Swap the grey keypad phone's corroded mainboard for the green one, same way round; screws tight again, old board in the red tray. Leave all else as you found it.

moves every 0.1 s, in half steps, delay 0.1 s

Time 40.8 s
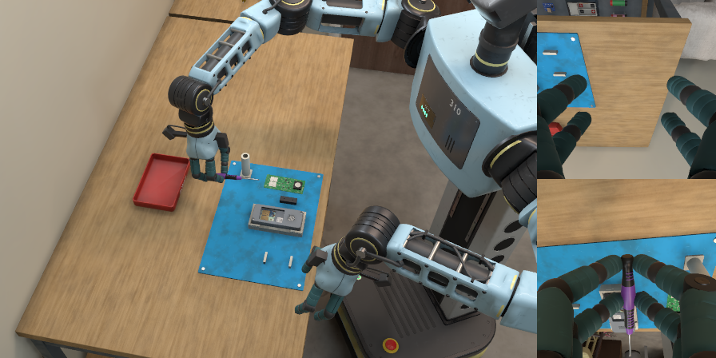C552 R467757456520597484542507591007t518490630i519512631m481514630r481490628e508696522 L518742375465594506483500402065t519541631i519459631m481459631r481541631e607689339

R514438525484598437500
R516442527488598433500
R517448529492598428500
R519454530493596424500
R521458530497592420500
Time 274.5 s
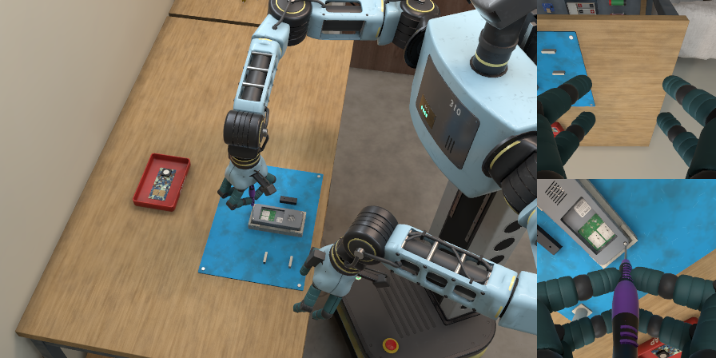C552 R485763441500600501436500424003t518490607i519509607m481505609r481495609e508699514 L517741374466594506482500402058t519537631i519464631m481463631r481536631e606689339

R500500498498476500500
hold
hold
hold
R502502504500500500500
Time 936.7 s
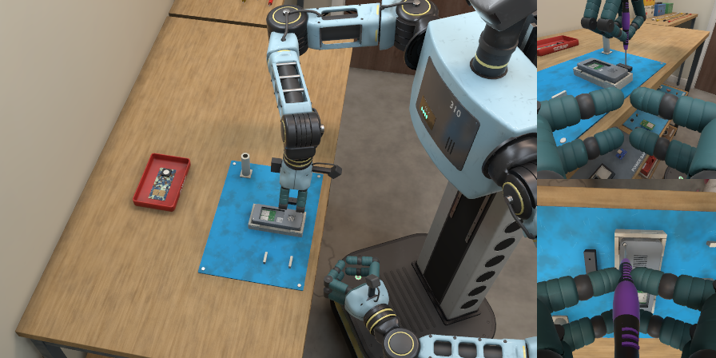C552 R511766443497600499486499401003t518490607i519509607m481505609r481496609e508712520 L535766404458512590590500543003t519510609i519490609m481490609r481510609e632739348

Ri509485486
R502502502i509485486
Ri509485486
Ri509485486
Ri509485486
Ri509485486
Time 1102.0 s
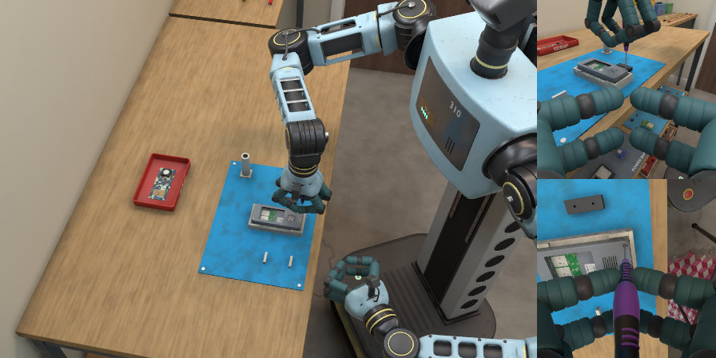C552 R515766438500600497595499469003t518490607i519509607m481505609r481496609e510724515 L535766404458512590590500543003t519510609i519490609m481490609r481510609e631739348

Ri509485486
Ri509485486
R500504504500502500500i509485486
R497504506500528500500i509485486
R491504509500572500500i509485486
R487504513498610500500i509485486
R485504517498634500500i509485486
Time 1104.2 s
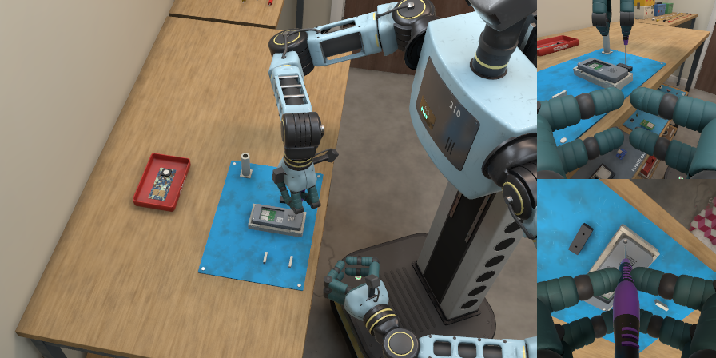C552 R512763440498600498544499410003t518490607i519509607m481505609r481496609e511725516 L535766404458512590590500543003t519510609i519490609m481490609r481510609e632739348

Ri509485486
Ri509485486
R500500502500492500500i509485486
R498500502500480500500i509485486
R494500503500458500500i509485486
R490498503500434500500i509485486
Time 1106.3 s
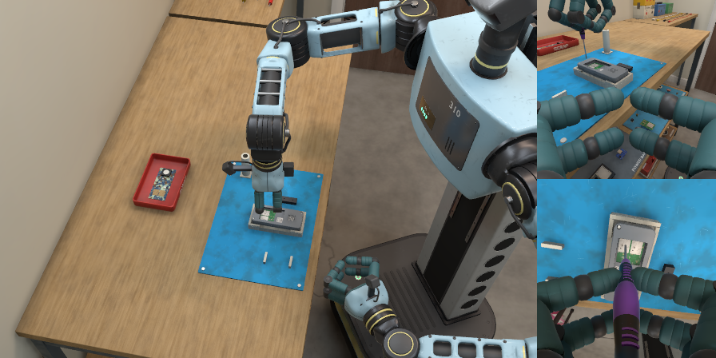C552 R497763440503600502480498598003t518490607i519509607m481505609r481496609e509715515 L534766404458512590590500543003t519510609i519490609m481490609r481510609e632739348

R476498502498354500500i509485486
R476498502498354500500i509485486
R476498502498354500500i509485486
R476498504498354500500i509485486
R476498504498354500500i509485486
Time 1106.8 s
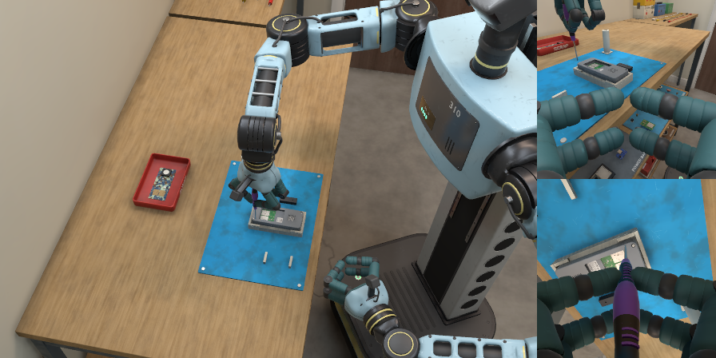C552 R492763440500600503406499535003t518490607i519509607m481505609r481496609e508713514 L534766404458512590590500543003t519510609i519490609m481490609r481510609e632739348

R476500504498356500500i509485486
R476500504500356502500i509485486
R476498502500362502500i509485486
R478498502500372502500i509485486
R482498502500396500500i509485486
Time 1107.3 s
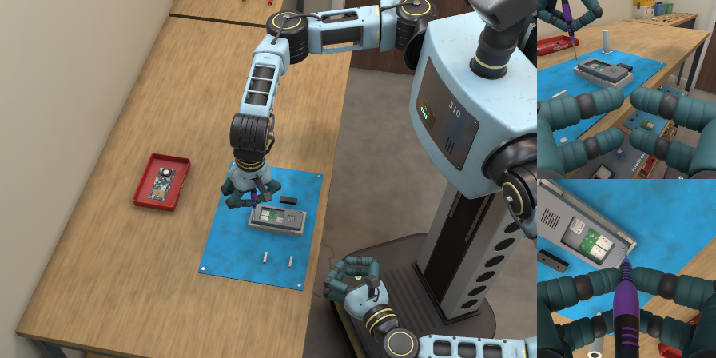C552 R487763440497600501419499442003t518490607i519509607m481505609r481496609e508711514 L534766404458512590590500543003t519510609i519490609m481490609r481510609e632739348

R488500503500422500500i509485486
R492500503500446500500i509485486
R496498502500464500500i509485486
R498498502500478500500i509485486
R500498502500488500500i509485486
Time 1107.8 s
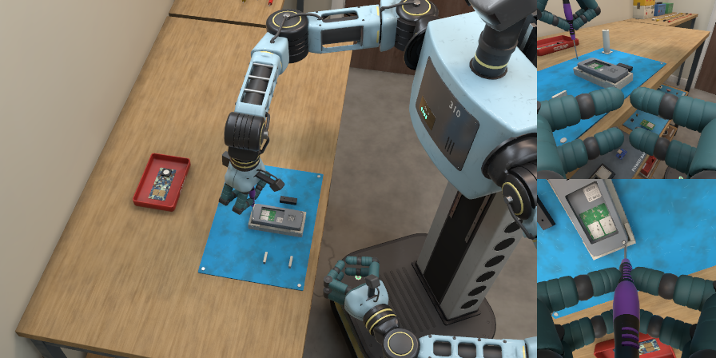C552 R485763440497600501448499414003t518490607i519509607m481505609r481496609e508710514 L534766404458512590590500543003t519510609i519490609m481490609r481510609e632739348

Ri509485486
Ri509485486
Ri509485486
Ri509485486
Ri509485486
R502504504i509485486
R502508504i509485486
R502510504i509485486
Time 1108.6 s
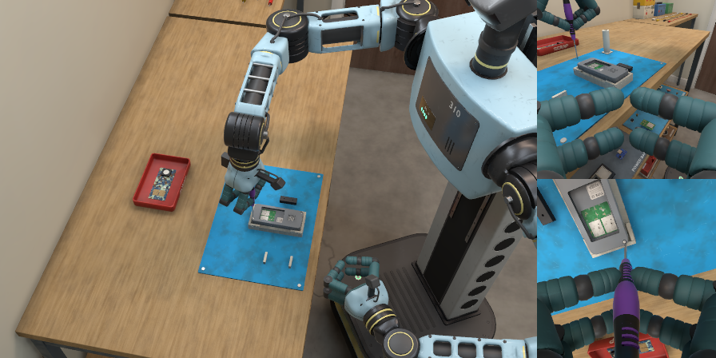C552 R485764440497600501450499413003t518490607i519509607m481505609r481496609e508711514 L534766404458512590590500543003t519510609i519490609m481490609r481510609e632739348

R502508504i509485486
R502508504i509485486
R502506502i509485486
R502506502i509485486
R502504502i509485486
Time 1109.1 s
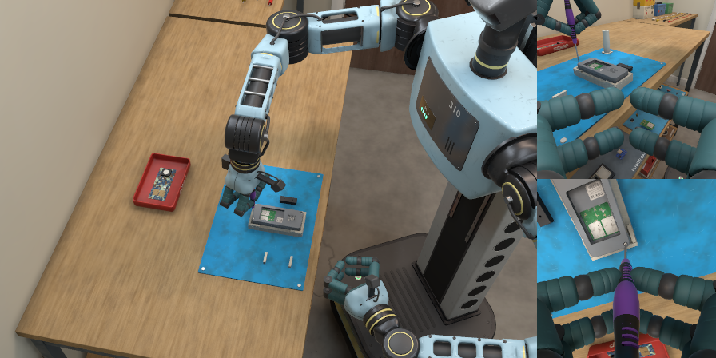C552 R485765441497600501450499413003t518490607i519509607m481505609r481496609e508711514 L534766404458512590590500543003t519510609i519490609m481490609r481510609e632739348

Ri509485486
Ri509485486
Ri509485486
R500502502i509485486
Ri509485486
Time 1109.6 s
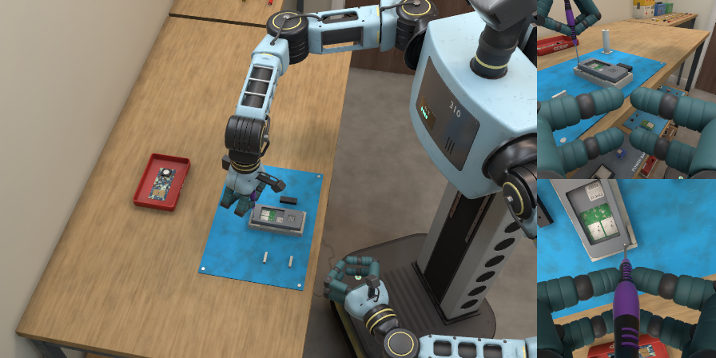C552 R485766441497600500450499413003t518490607i519509607m481505609r481496609e508712514 L535766404458512590590500543003t519510609i519490609m481490609r481510609e632739348

Ri509485486
Ri509485486
Ri509485486
Ri509485486
R502502504500506500500i509485486
R503502506500520500500i509485486
R505502508500536500500i509485486
R505502510500546500500i509485486
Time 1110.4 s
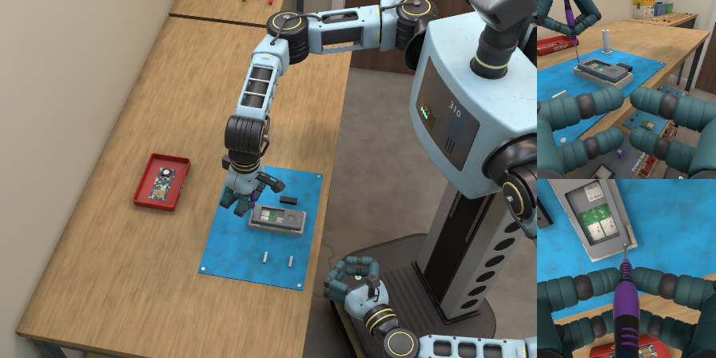C552 R485766441497600501446499416003t518490607i519509607m481505609r481496609e508712514 L535766404458512590590500543003t519510609i519490609m481490609r481510609e632739348

R507502509500550500500i509485486
R507502509500550500500i509485486
R507502507500550500500i509485486
R507502507500552500500i509485486
R509502507500552500500i509485486
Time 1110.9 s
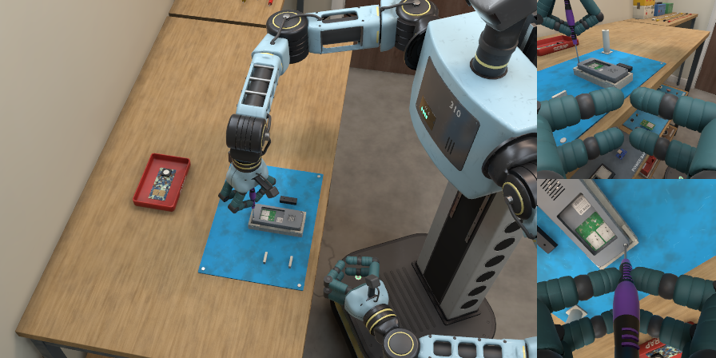C552 R486766442498600501421499439003t518490607i519509607m481505609r481496609e508712515 L535766404458512590590500543003t519510609i519490609m481490609r481510609e632739348

R509502507500552502500i509485486
R509502507500552502500i509485486
R509502505500550500500i509485486
R509502505500550500500i509485486
R508502503502550500500i509485486
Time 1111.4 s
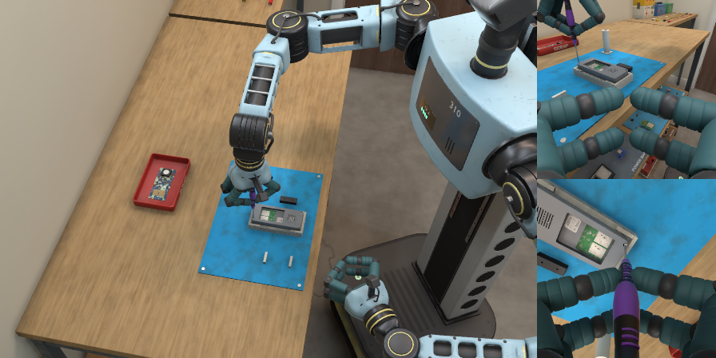C552 R487766443498600502405499470003t518490607i519509607m481505609r481496609e508713516 L535766404458512590590500543003t519510609i519490609m481490609r481510609e631739348

R508502503502552500500i509485486
R510502503500552500500i509485486
R510502503500552500500i509485486
R510500503500550500500i509485486
R510502501500550500500i509485486
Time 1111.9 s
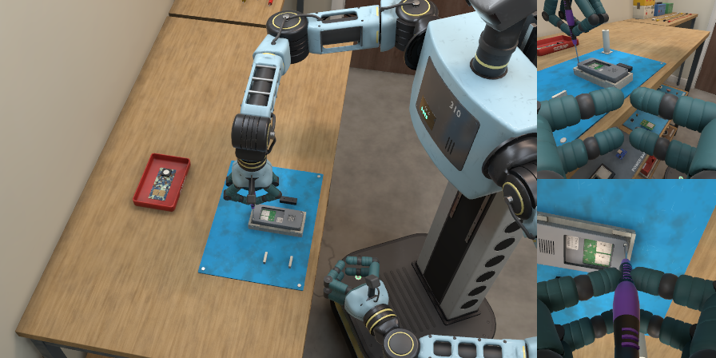C552 R489766443499600502400499505003t518490607i519509607m481505609r481496609e508713516 L535766404458512590590500543003t519510609i519490609m481490609r481510609e631739348

R508502501500550500500i509485486
R508502499500544500500i509485486
Ri509485486
R504502502500514500500i509485486
Ri509485486
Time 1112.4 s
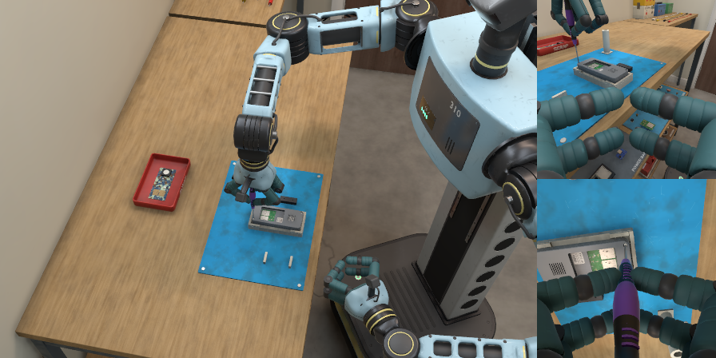C552 R490766443500600502406499533003t518490607i519509607m481505609r481496609e508714516 L535766404458512590590500543003t519510609i519490609m481490609r481510609e631739348

Ri509485486
Ri509485486
Ri509485486
Ri509485486
R500502502500502500500i509485486
R502502502500514500500i509485486
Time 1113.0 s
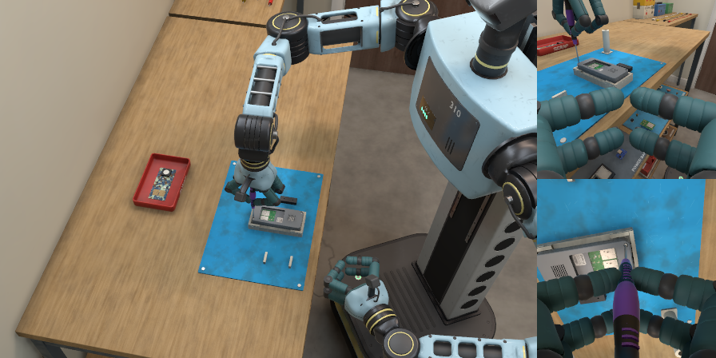C552 R491766443500600502406499535003t518490607i519509607m481505609r481496609e508714516 L535766404458512590590500543003t519510609i519490609m481490609r481510609e631739348

R504502500502530500500i509485486
R506502499502542500500i509485486
R508502499500548500500i509485486
R508502499500550500500i509485486
R508502497500550500500i509485486
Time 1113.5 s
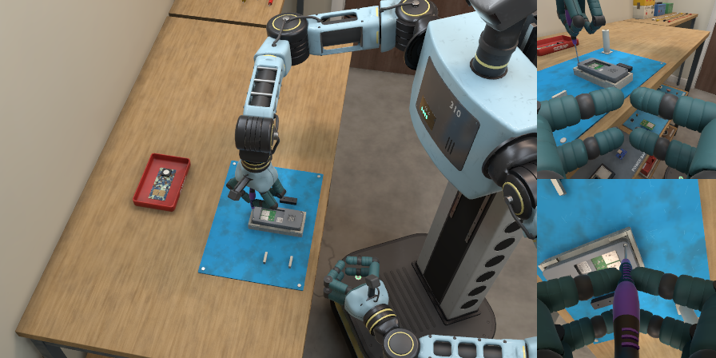C552 R492766442500600502418499558003t518490607i519509607m481505609r481496609e508714516 L535766404458512590590500543003t519510609i519490609m481490609r481510609e631739348

R508502497500550500500i509485486
R508502497500552500500i509485486
R506502497500552500500i509485486
R506502495500552500500i509485486
R504502496500550500500i509485486
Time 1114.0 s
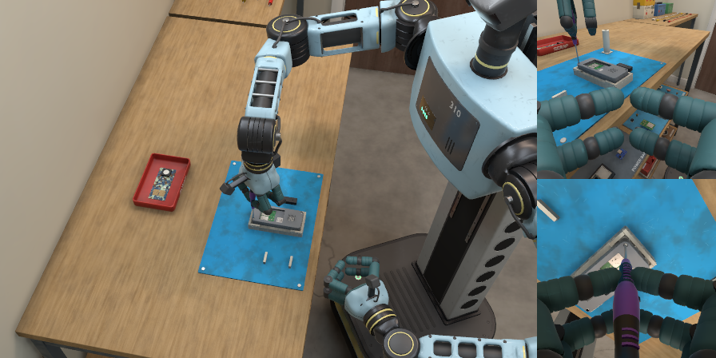C552 R493766441501600502443499582003t518490607i519509607m481505609r481496609e508715515 L535766404458512590590500543003t519510609i519490609m481490609r481510609e631739348

R504502496500550500500i509485486
R504500496500550500500i509485486
R504502496500550500500i509485486
R503502494500552500500i509485486
R503502494500552500500i509485486
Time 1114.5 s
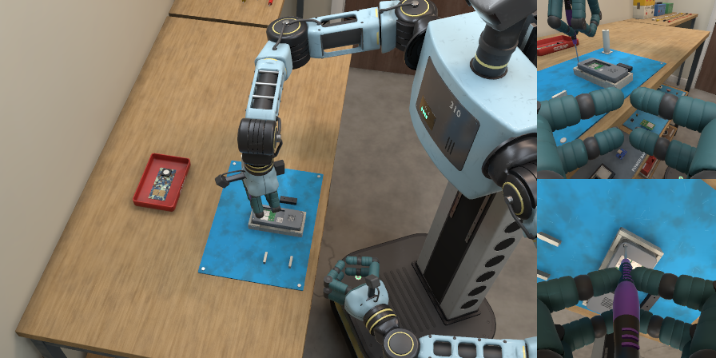C552 R493766440502600501475499597003t518490607i519509607m481505609r481496609e509716514 L534766404458512590590500543003t519510609i519490609m481490609r481510609e631739348

R503502494500550498500i509485486
R501502494500550498500i509485486
R501502494500550498500i509485486
R499502494500550500500i509485486
R500502496500536500500i509485486
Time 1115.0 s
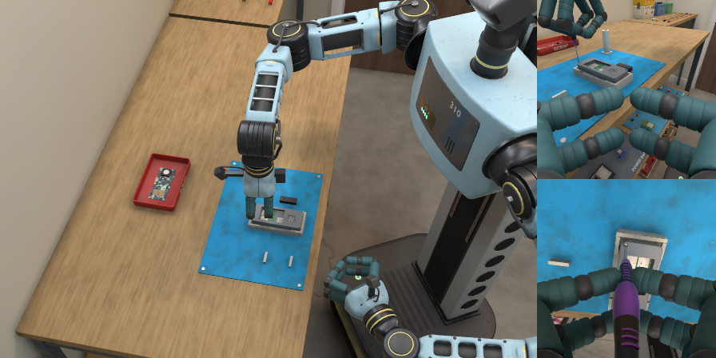C552 R494766438503600501510499599003t518490607i519509607m481505609r481496609e509716512 L535766404458512590590500543003t519510609i519490609m481490609r481510609e631739348

R502502500500522500500i509485486
Ri509485486
R502502502i509485486
Ri509485486
Ri509485486
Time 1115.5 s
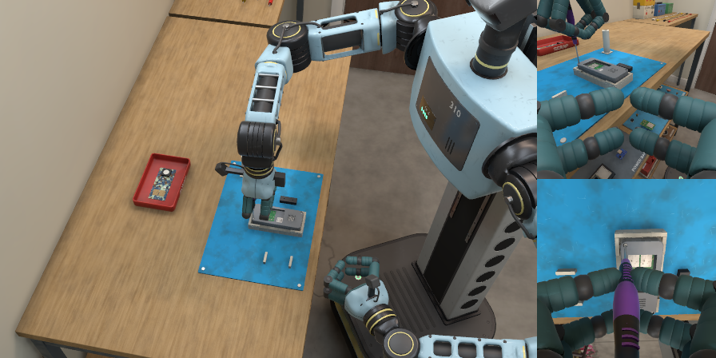C552 R494766438503600501520499598003t518490607i519509607m481505609r481496609e509716512 L535766404458512590590500543003t519510609i519490609m481490609r481510609e631739348

Ri509485486
Ri509485486
R502502502500504500500i509485486
R500502500500518500500i509485486
R500502496500534500500i509485486e503512494
R499502494500544500500i509485486
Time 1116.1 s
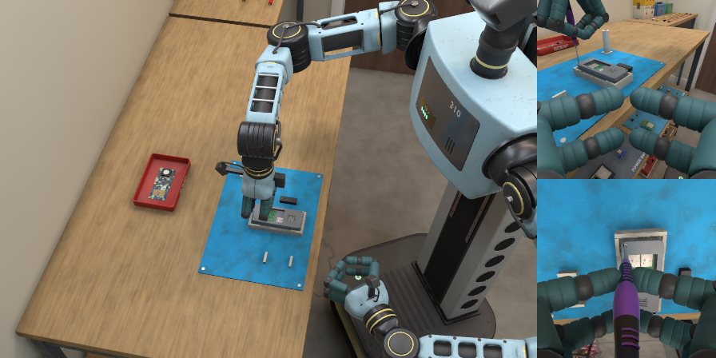C552 R493766437502600501527499596003t518490607i519509607m481505609r481496609e509717512 L535766404458512590590500543003t519510609i519490609m481490609r481510609e632739348

R499502494500550500500i509485486
R498502496500550500500i509485486
R498502496498550500500i509485486
R496502496498550500500i509485486
R496502496500550500500i509485486
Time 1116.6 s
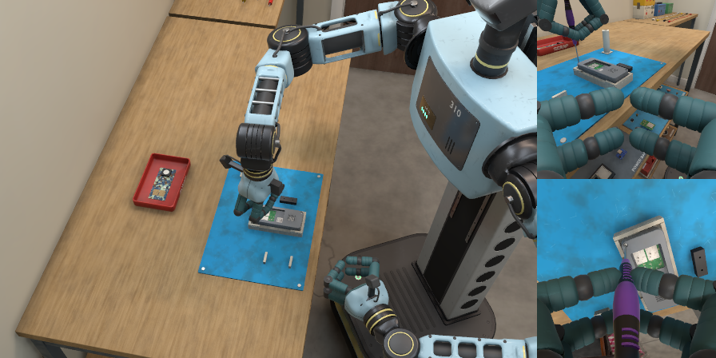C552 R493766436502600499558499581003t518490607i519509607m481505609r481496609e509718510 L535766404458512590590500543003t519510609i519490609m481490609r481510609e631739349

R496502496500550500500i509485486
R496502496500550500500i509485486
R494502497500550500500i509485486
R494502499498552500500i509485486
R494500499498552500500i509485486
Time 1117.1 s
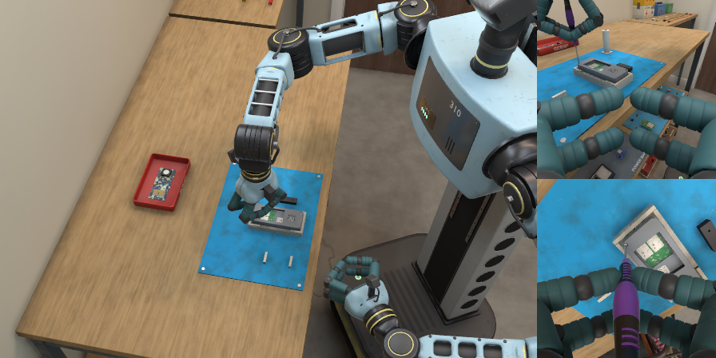C552 R492766434502600499583499556003t518490607i519509607m481505609r481496609e510719509 L535766404458512590590500543003t519510609i519490609m481490609r481510609e631739349

R494500499498552500500i509485486
R494502499500550498500i509485486
R494502499500550500500i509485486
R492502501500550500500i509485486
R492502501500550500500i509485486
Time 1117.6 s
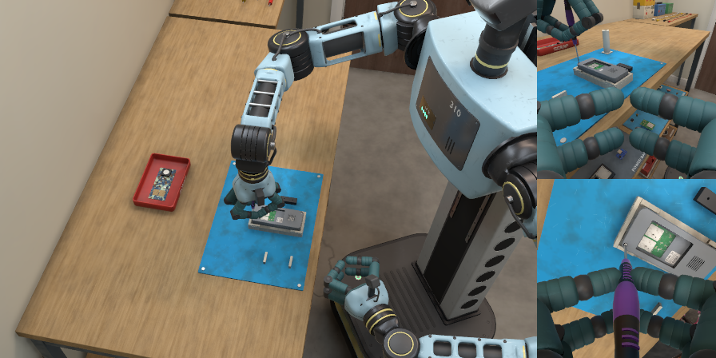C552 R490766434501600498597499524003t518490607i519509607m481505609r481496609e510719508 L535766404458512590590500543003t519510609i519490609m481490609r481510609e631739349

R492502503500550500500i509485486
R494502503498544500500i509485486
R496500502498530500500i509485486
Ri509485486
Ri509485486
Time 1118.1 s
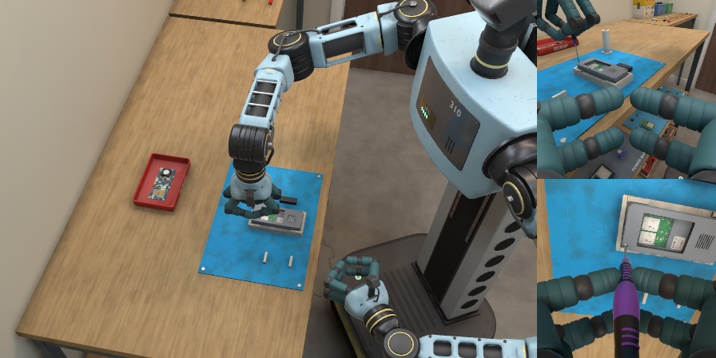C552 R489766434501600497600499497003t518490607i519509607m481505609r481496609e510720508 L535766404458512590590500543003t519510609i519490609m481490609r481510609e631739349

Ri509485486
R502502502500500500500i509485486
Ri509485486
Ri509485486
Ri509485486
Ri509485486
Ri509485486
R498502502498510500500i509485486
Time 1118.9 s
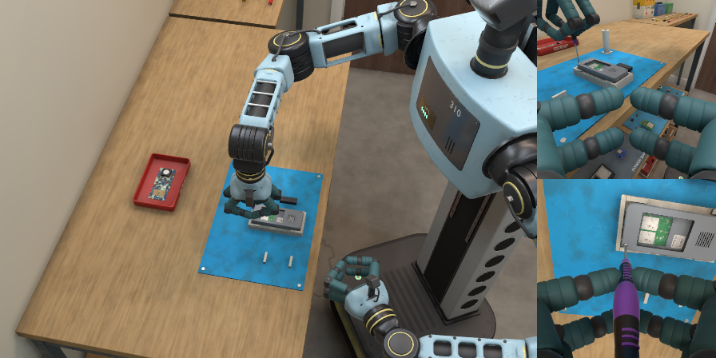C552 R489766434501600498600499497003t518490607i519509607m481505609r481496609e510720508 L535766404458512590590500543003t519510609i519490609m481490609r481510609e631739349

R496502502498524500500i509485486
R494502503500538500500i509485486
R494502505500546500500i509485486
R494502505500550500500i509485486
R492502505500550500500i509485486
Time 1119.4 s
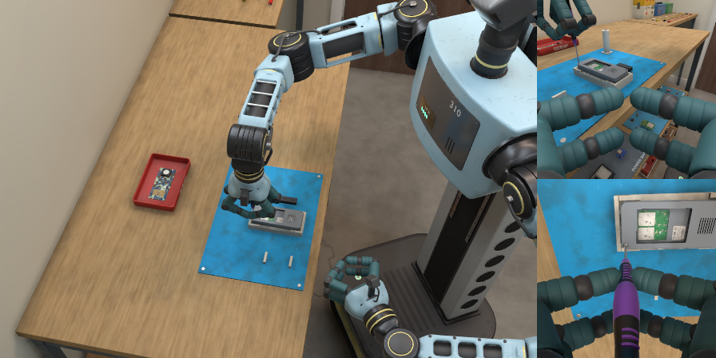C552 R488766434500600497596499473003t518490607i519509607m481505609r481496609e510720508 L534766404458512590590500543003t519510609i519490609m481490609r481510609e631739349

R493500507500550500500i509485486
R493500507500550500500i509485486
R495502507498552500500i509485486
R495502507498552502500i509485486
R495502507498550502500i509485486
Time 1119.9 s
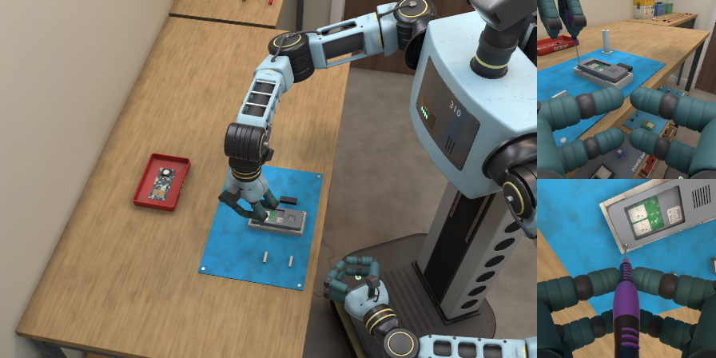C552 R486766435500600497581499441003t518490607i519509607m481505609r481496609e510721508 L535766404458512590590500543003t519510609i519490609m481490609r481510609e631739349

R495502507500550502500i509485487
R495502509500550500500i509485487
R495502509500550500500i509485486
R495502509500550500500i509485486
R497502510500550500500i509485486
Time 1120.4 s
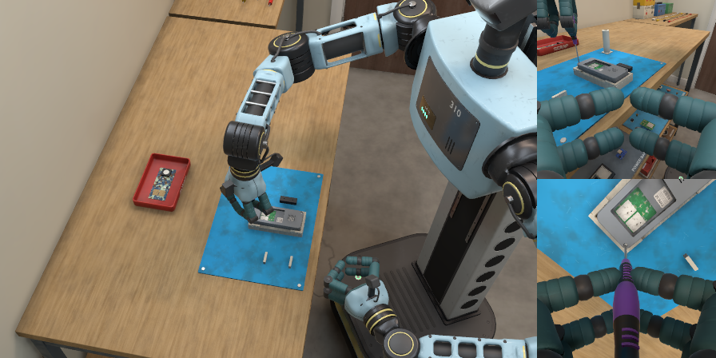C552 R485766436498600498556499417003t518490607i519509607m481505609r481496609e510721509 L535766404458512590590500543003t519510609i519490609m481490609r481510609e631739349

R497502510500552500500i509485486
R497502510500552500500i509485486
R497502510498552502500i509485486
R499500510498550502500i509485486
R499500508500540502500i509485486
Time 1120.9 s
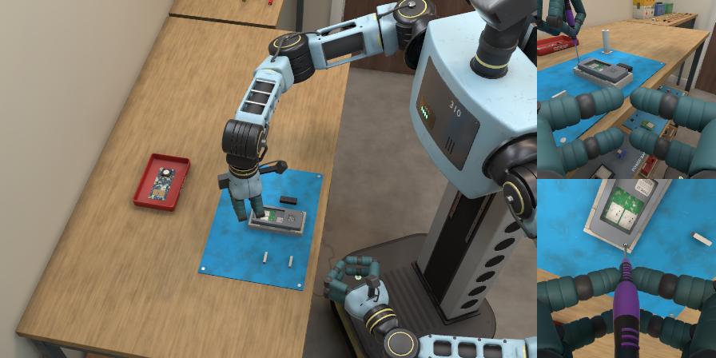C552 R484766437498600498524499403003t518490607i519509607m481505609r481496609e510723510 L535766404458512590590500543003t519510609i519490609m481490609r481510609e631739349

R501502506500524500500i509485486
R500502504i509485486
Ri509485486
Ri509485486
Ri509485486
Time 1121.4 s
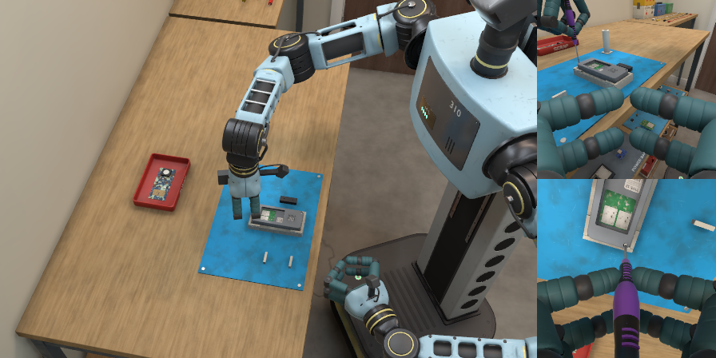C552 R484766438498600499513499401003t518490607i519509607m481505609r481496609e511723510 L535766404458512590590500543003t519510609i519490609m481490609r481510609e631739349

Ri509485486
R500500502i509485486
R500494502i509485486
R500490502500498500500i509485486
R500488500500486500500i509485486
R504490498500466500500i509485486
R507494491498426500500i509485486
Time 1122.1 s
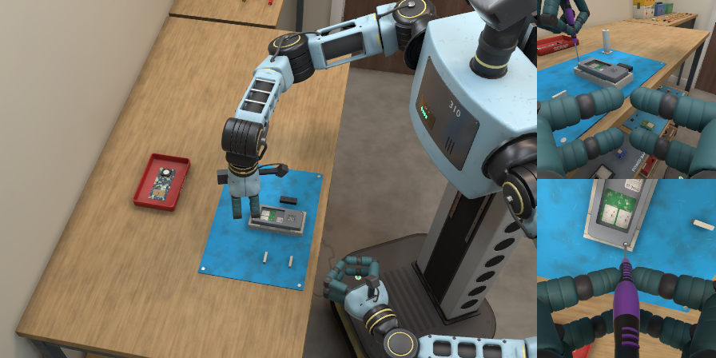C552 R484764437498600499516499401003t518490607i519509607m481505609r481496609e510722510 L534766404458512590590500543003t519510609i519490609m481490609r481510609e632739348

R511496487498388500500i509485486
R513496485498362500500i509485486
R517496486500352500500i509485486
R519496490500350500500i509485486
R524496494500348500500i509485486
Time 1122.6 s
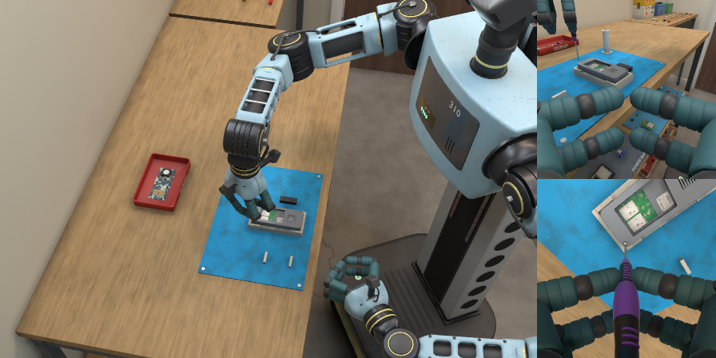C552 R486764435500600497582499443003t518490607i519509607m481505609r481496609e510719508 L534766404458512590590500543003t519510609i519490609m481490609r481510609e632739348

R524496498498348500500i509485486
R524496504498348500500i509485486
R523496508498348500500i509485486
R521496514500348500500i509485486
R520496518500348500500i509485486
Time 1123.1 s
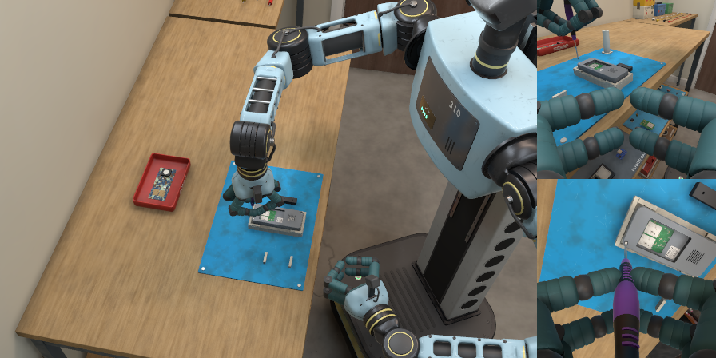C552 R491763434502600498590499544003t518490607i519509607m481505609r481496609e509717509 L534766404458512590590500543003t519510609i519490609m481490609r481510609e632739348

R516496521500348500500i509485486
R512498523500348500500i509485486
R506500526500348500500i509485486
R502500528500348498500i509485486
R496498526500346498500i509485486
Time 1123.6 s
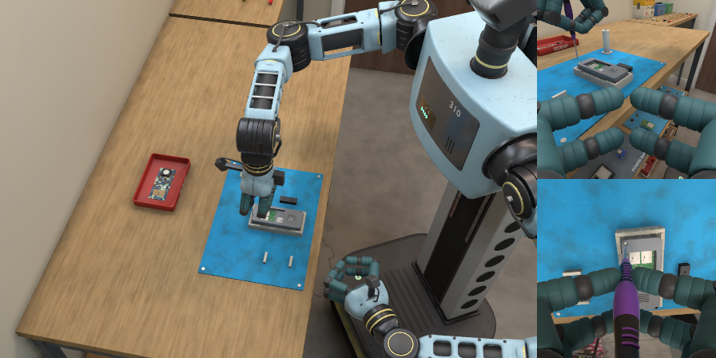C552 R493763438502600501506499600003t518490607i519509607m481505609r481496609e509715513 L534766404458512590590500543003t519510609i519490609m481490609r481510609e632739348

R492498525500346500500i509485486
R488498521500346500500i509485486
R485500517500348500500i509485486
R481500516500348500500i509485486
R477498512500348500500i509485487
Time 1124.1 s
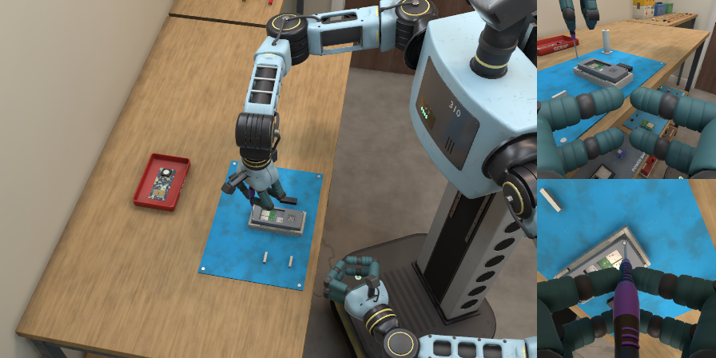C552 R491763442500600503415499553003t518490607i519509607m481505609r481496609e508713516 L534766404458512590590500543003t519510609i519490609m481490609r481510609e632739348

R476498506500348500500i509485487
R478498500500348500500i509485486
R480500496500348500500i509485486
R481498490500346500500i509485486
R485498487500358500500i509485486
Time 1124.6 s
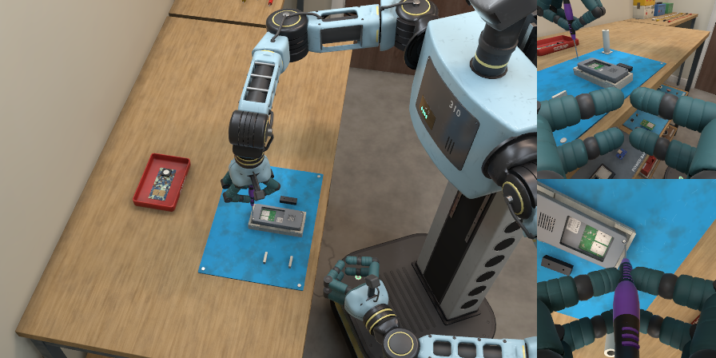C552 R486763443498600502412499453003t518490607i519509608m481505609r481496609e508711515 L534766404458512590590500543003t519510609i519490609m481490609r481510609e632739348

R489498491500398500500i509485486
Ri509485486
Ri509485486
Ri509485486
Ri509485486
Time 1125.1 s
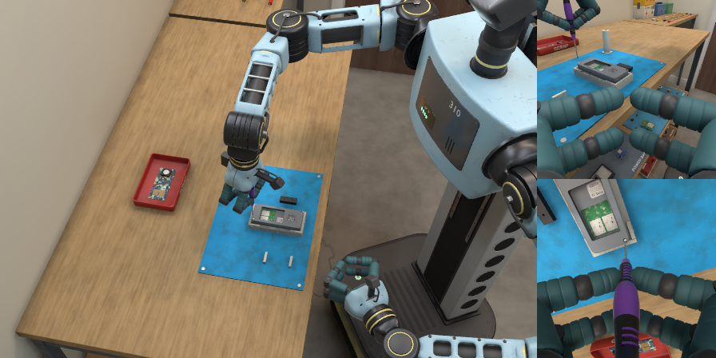C552 R484763441497600501450499413003t518490607i519509608m481505609r481496609e508710514 L534766404458512590590500543003t519510609i519490609m481490609r481510609e632739348

Ri509485486
R502502502i509485486
R504506502498498500500i509485486
R504510502i509485486
R504510502i509485486
R502508502i509485486
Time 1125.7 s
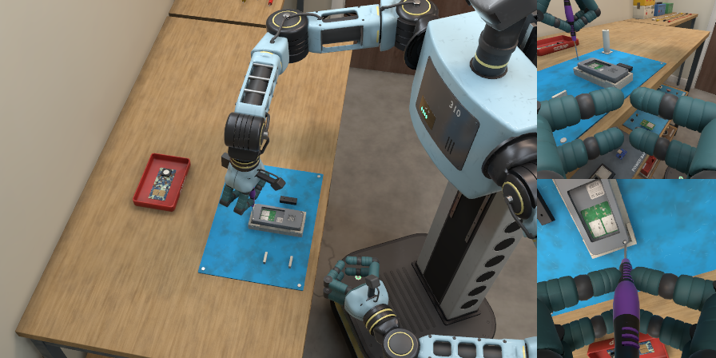C552 R485764441497600500451498413003t518490607i519509608m481505609r481496609e508711514 L534766404458512590590500543003t519510609i519490609m481490609r481510609e632739348

R502506502i509485486
R502506502i509485486
Ri509485486
R502504502i509485486
Ri509485486
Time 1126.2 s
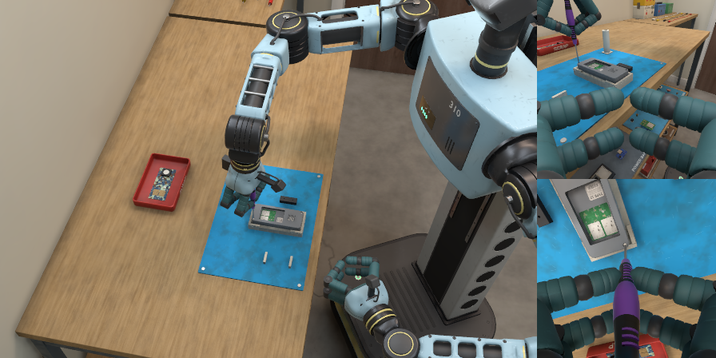C552 R485765441497600500451498413003t518490607i519509608m481505609r481496609e508712514 L535766404458512590590500543003t519510609i519490609m481490609r481510609e632739348

Ri509485486
Ri509485486
Ri509485486
Ri509485486
Ri509485486
Ri509485486
Ri509485486
Ri509485486
R500498502i509485486
R500496502i509485486
Ri509485486
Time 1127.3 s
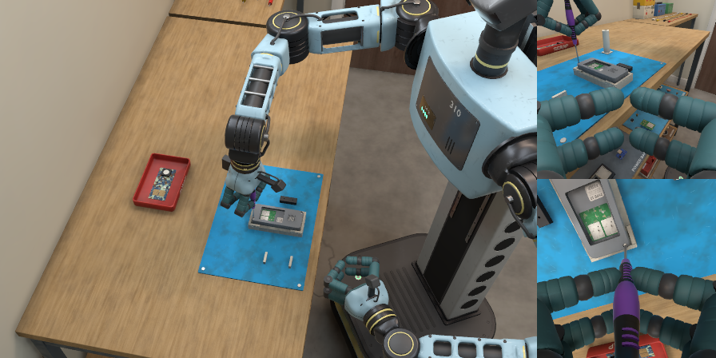C552 R485765440497600500451499413003t518490607i519509608m481505609r481496609e508712514 L534766404458512590590500543003t519510609i519490609m481490609r481510609e631739349

Ri509485486
R502500504i509485486
R502502504i509485486
Ri509485486
Ri509485486
R500502502i509485486
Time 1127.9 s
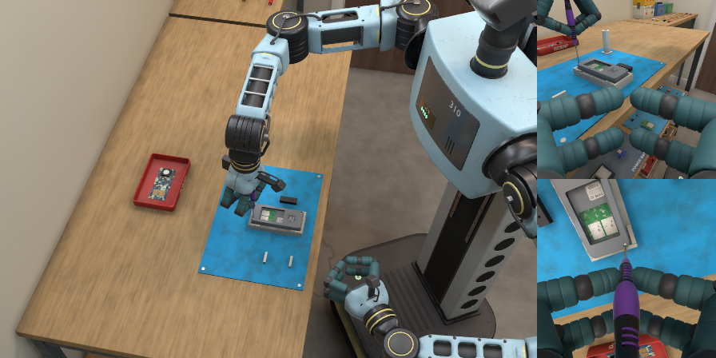C552 R485765441497600500451498413003t518490607i519509608m481505609r481496609e508712514 L535766404458512590590500543003t519510609i519490609m481490609r481510609e632739348

Ri509485486
Ri509485486
Ri509485486
Ri509485486
Ri509485486
Ri509485486
Ri509485486
R502502502500502500500i509485486
R502502504500514500500i509485486
R505502506500530500500i509485486
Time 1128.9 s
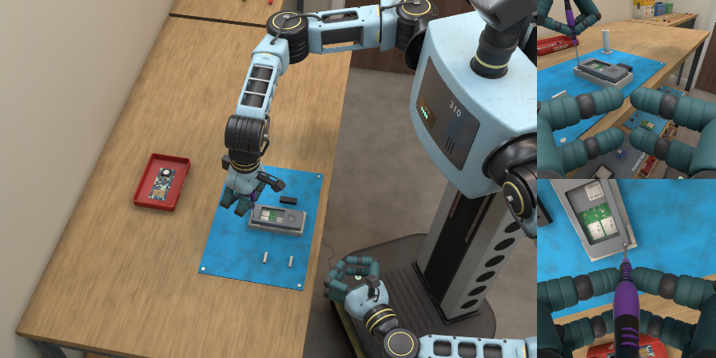C552 R485766441497600500450498414003t518490607i519509607m481505609r481496609e508712514 L535766404458512590590500543003t519510609i519490609m481490609r481510609e631739349

R505502508500542500500i509485486
R507502509500548500500i509485486
R507502509502550500500i509485486
R507502509502552500500i509485486
R507502509502552500500i509485486
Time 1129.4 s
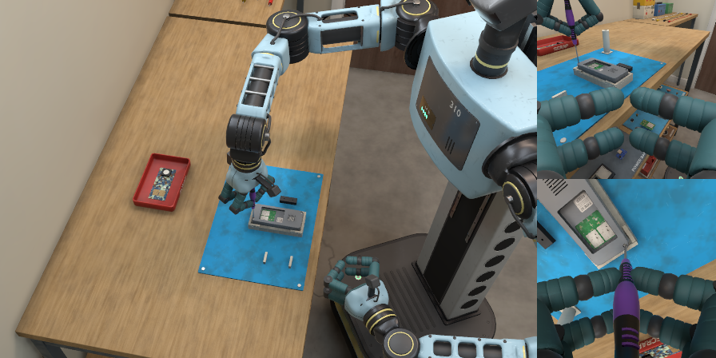C552 R486766442498600501425499433003t518490607i519509607m481505609r481496609e508712515 L535766404458512590590500543003t519510609i519490609m481490609r481510609e631739349

R509502507500552500500i509485486
R509502507500550500500i509485486
R509502507500550500500i509485486
R509502507500550500500i509485486
R509502505500552500500i509485486
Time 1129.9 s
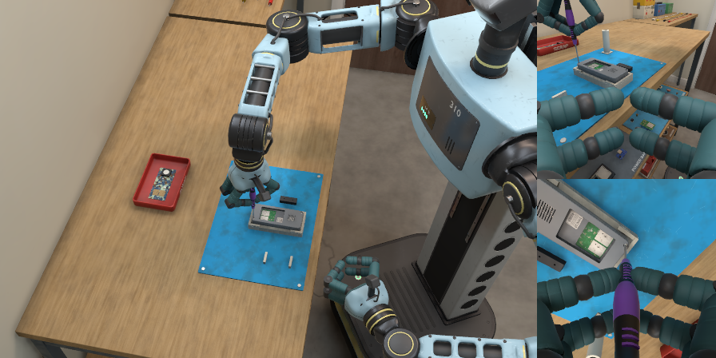C552 R487766443498600502407499463003t518490607i519509607m481505609r481496609e508712516 L535766404458512590590500543003t519510609i519490609m481490609r481510609e631739349

R509502505500552500500i509485486e502514502
R508502503500552500500i509485486
R510502503500550500500i509485486
R510502503500550500500i509485486
R510502503502550500500i509485486
